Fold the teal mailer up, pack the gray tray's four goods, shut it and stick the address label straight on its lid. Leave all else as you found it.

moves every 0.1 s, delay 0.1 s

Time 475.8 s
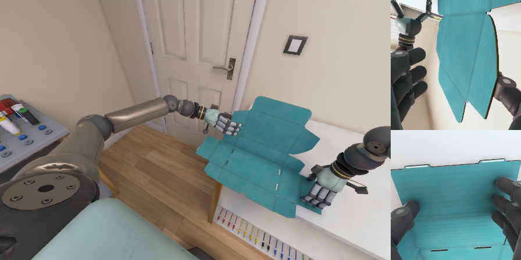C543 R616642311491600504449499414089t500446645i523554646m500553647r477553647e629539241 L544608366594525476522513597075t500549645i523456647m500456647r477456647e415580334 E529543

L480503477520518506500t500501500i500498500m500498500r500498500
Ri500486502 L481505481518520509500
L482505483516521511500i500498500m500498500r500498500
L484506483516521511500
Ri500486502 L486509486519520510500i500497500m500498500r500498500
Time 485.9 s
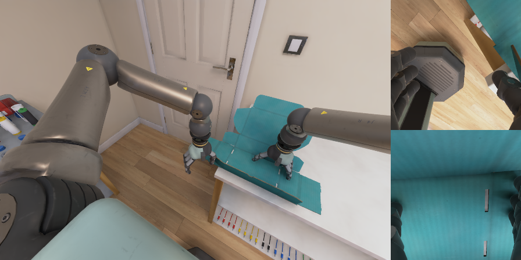C543 R588643339509599511585499448126t500424645i523574647m500574647r477575646e604535269 L508639339502600499598499521092t500555645i523446647m500445647r477446647e443533344 E529543

Rr500492503 L541487502t500504499i500499500m500499500r500499500
Rt500504501 L539493485t500508499i500496500m500496500r500496500
L533500473t500505499i500499500m500499500r500499500e536499498
L522507466t500508499i500496500m500496500r500496500
Rr500492504 L510510470t500504499i500499500m500499500r500499500
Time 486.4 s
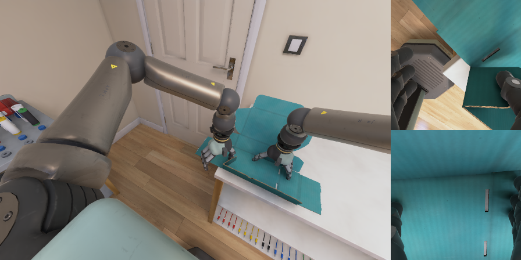C543 R587643339509599511585499448126t500424644i523574647m500574647r477575646e603535269 L527636334501600499598499521101t500561645i523442647m500442647r477442647e461532343 E529543

Rr500491504 L495501499t500507499i500496500m500496500r500496500
Rt500505502 L482491529t500503500i500499500m500499500r500499500
L467492536t500506500i500496500m500496500r500496500
L459499531t500499501i500499500m500498500r500498500
Rt500505503r500491503 L466504534t500500501i500495500m500495500r500495500e470500499
